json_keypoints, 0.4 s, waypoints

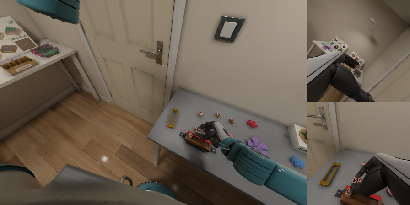R 408 -115 94, 19 57 -80, 96 -29 1, 6, tips 15 32 124, 15 63 125, 7 45 63. L 450 367 542, 93 35 -10, 35 -94 0, 96, tips 15 12 123, 21 -106 124, 4 -106 125. Base. Camera 141 20 560, 62 17 -77, 26 -96 0
{"right": {"points": [385.2, -184.1, 189.2, 395.0, -111.3, 93.4, 420.2, -119.1, 93.7], "thumb": [15.4, 32.2, 123.9], "index": [15.4, 62.5, 124.8], "middle": [6.5, 44.7, 63.1]}, "left": {"points": [338.2, 325.5, 553.9, 470.4, 312.8, 541.9, 429.9, 421.5, 541.9], "thumb": [15.1, 11.9, 123.1], "index": [21.2, -105.6, 124.3], "middle": [4.1, -106.2, 125.3]}, "base": [0.0, 0.0, 0.000]}

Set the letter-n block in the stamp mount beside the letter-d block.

{"right": {"points": [381.0, -186.0, 165.4, 391.3, -113.7, 69.7, 410.6, -118.9, 69.9], "thumb": [15.5, 40.3, 121.5], "index": [16.6, 54.5, 122.5], "middle": [6.5, 44.8, 63.1]}, "left": {"points": [338.9, 326.0, 554.3, 471.0, 313.4, 542.3, 430.4, 422.1, 542.3]}, "base": [-0.2, -0.1, 0.000]}
